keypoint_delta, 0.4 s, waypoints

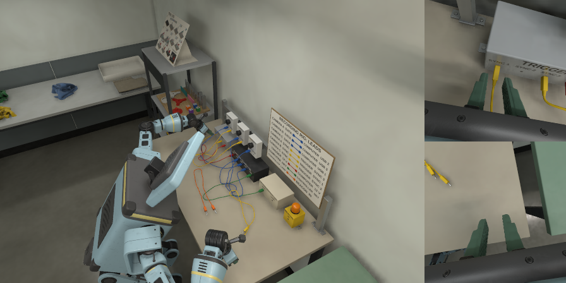R 38 1166 647, 31 94 16, 45 0 -89, 25. L -64 1247 1652, 58 76 29, 45 0 -90, 25. Base. Camera 1310, -3 63 78, 100 4 0

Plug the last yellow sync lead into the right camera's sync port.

R500500500 L484483492499499499499499499 B500500500
